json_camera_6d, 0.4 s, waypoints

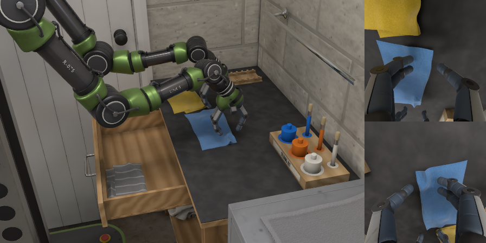R 161 23 1461, 4 85 53, -99 12 -12, 48, tips 0 -33 146, 12 32 146, -12 32 146. L 129 -74 1618, 5 85 53, 96 -18 20, 48, tips 0 33 145, 12 -32 146, -12 -32 147. Base. Camera 1649, -5 -85 -53
{"right": {"position": [0.161, 0.023, 1.461], "rotation": [0.163, 0.515, -0.842, -0.986, 0.121, -0.117], "gripper": 0.048, "thumb": [0.000, -0.033, 0.146], "index": [0.012, 0.032, 0.146], "middle": [-0.012, 0.032, 0.146]}, "left": {"position": [0.129, -0.074, 1.618], "rotation": [-0.267, -0.496, 0.826, 0.963, -0.177, 0.204], "gripper": 0.048, "thumb": [0.000, 0.033, 0.145], "index": [0.012, -0.032, 0.146], "middle": [-0.012, -0.032, 0.147]}, "base": [0.000, 0.000, 0.000]}

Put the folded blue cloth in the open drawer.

{"right": {"position": [0.164, 0.047, 1.478], "rotation": [0.163, 0.511, -0.844, -0.987, 0.081, -0.142], "gripper": 0.048, "thumb": [0.000, -0.033, 0.146], "index": [0.012, 0.032, 0.147], "middle": [-0.012, 0.032, 0.147]}, "left": {"position": [0.130, -0.045, 1.629], "rotation": [-0.266, -0.499, 0.825, 0.964, -0.127, 0.234], "gripper": 0.048, "thumb": [0.000, 0.033, 0.145], "index": [0.012, -0.032, 0.146], "middle": [-0.012, -0.032, 0.146]}, "base": [0.000, 0.000, 0.000]}
